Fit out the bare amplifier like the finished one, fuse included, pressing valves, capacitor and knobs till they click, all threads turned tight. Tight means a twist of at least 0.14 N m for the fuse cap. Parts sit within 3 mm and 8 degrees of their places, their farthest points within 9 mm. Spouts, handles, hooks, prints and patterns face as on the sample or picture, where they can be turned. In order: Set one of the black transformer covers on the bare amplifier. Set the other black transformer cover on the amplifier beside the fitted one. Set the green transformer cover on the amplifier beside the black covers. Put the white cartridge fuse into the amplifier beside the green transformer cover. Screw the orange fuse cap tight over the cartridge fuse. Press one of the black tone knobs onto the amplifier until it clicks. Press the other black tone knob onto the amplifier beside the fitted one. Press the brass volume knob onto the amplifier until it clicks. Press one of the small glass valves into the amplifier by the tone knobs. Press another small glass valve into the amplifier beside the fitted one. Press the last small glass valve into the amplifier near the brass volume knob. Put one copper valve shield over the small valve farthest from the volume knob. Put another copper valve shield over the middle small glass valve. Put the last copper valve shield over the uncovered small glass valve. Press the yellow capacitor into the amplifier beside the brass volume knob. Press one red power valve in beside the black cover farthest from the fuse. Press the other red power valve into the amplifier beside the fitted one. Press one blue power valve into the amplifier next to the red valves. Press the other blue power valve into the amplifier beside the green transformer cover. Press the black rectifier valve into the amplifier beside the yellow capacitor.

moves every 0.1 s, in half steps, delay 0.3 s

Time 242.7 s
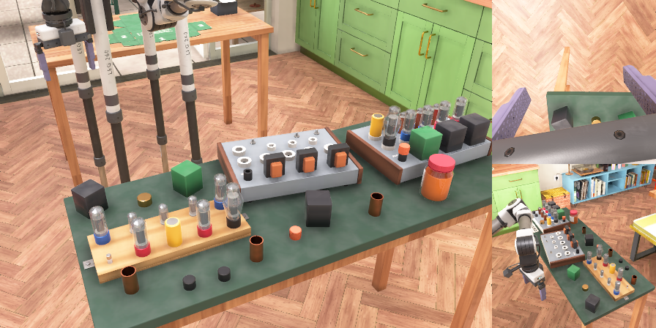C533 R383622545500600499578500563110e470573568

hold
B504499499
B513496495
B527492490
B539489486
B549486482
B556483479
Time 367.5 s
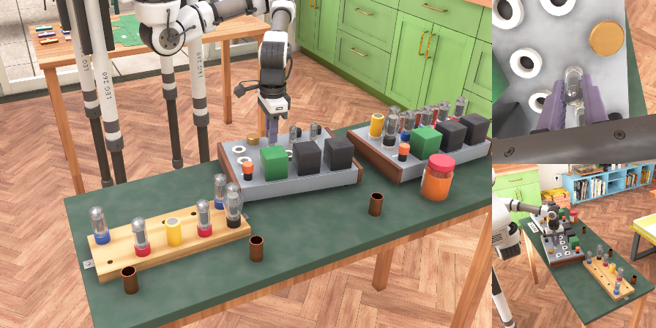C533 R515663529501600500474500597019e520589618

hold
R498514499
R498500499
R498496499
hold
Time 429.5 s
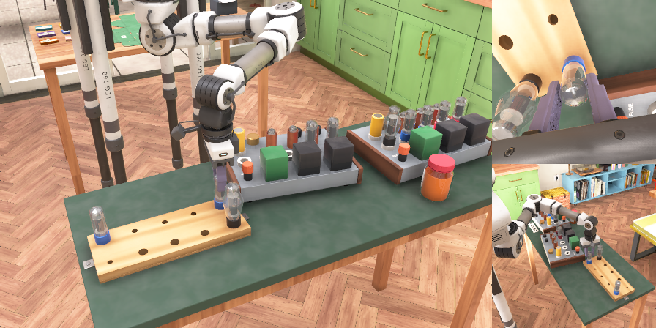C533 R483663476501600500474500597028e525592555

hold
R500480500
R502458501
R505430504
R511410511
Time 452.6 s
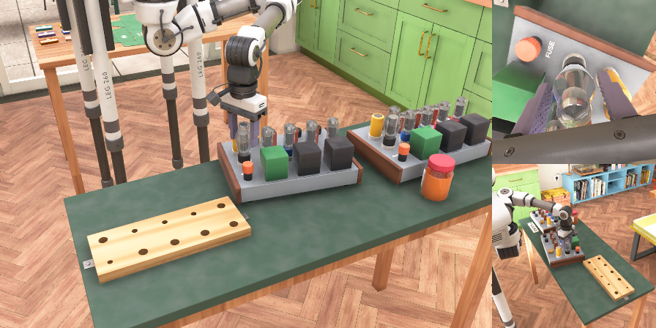C533 R497652510501600500424501564055e525581595

R499402502500500500540e498496499
R499422504502500501540
R495444507502500501540
R496472505500500500539
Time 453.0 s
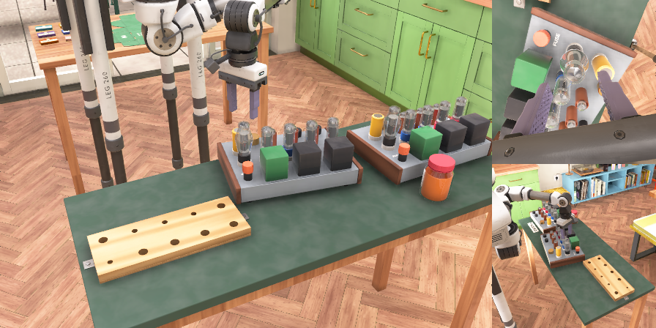C533 R497632510501600499423501564055e523576597

R499492502
hold
hold
hold
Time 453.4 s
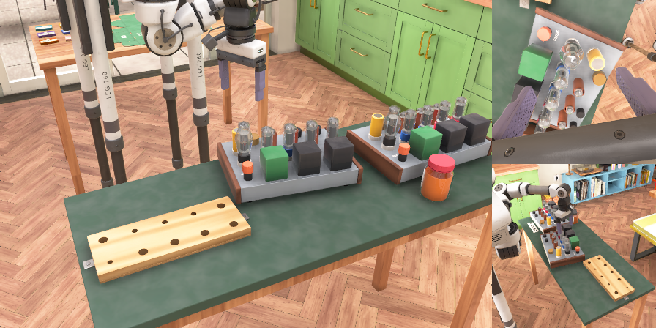C533 R496621511501600500423501564096e522573597

hold
hold
hold
hold
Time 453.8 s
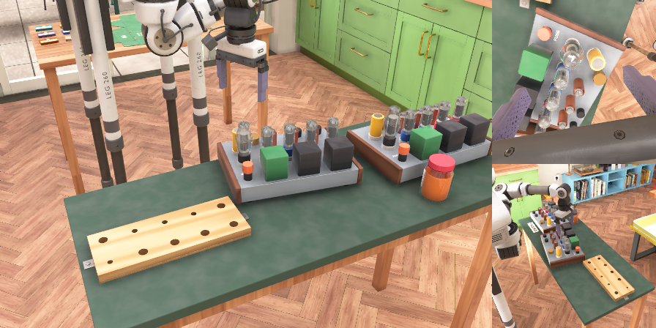C533 R496621511501600500423501564109e522573597

hold
hold
hold
hold
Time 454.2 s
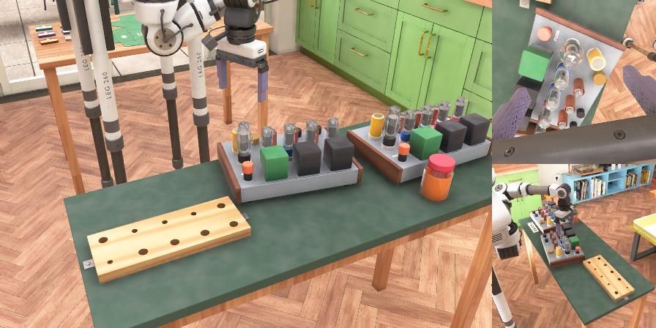C533 R496621511501600500423501564109e522573597

done
